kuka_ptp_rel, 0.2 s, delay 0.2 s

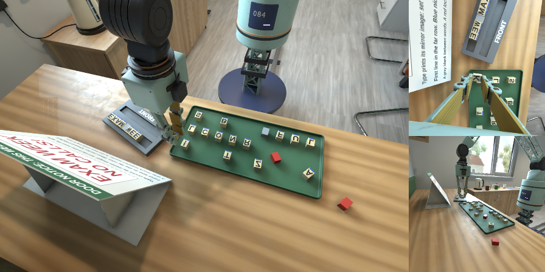R joints 8 53 90 1 37 89, 886 -116 91, 0 1 -100, -99 13 0, 27. Torso joints 156. Camera 1179 107 592, -51 -23 -83, -33 94 -5

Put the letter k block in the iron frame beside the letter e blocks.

PTP_REL {A1 2.33, A2 1.33, A3 -2.72, A4 0.25, A5 1.45, A6 1.23}
GRIP(17.1)
